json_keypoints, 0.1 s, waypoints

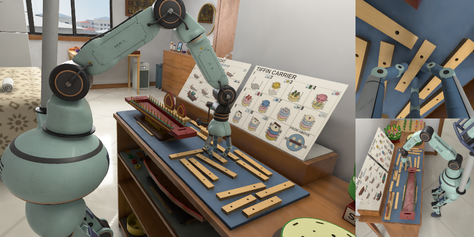R 480 -168 28, 0 0 -100, 100 0 0, 29, tips 0 -24 146, 19 11 147, -19 11 146. Base. Camera -144 -860 501, 49 80 -34, 86 -50 7
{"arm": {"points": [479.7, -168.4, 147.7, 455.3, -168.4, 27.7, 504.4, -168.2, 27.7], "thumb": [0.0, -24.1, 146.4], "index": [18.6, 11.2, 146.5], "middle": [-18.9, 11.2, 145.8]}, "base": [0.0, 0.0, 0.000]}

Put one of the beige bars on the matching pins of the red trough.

{"arm": {"points": [471.1, -163.3, 197.7, 453.6, -163.1, 77.7, 488.8, -163.4, 77.7], "thumb": [0.0, -14.1, 142.1], "index": [17.0, 4.7, 144.4], "middle": [-17.6, 4.8, 143.5]}, "base": [0.1, 0.5, 0.000]}
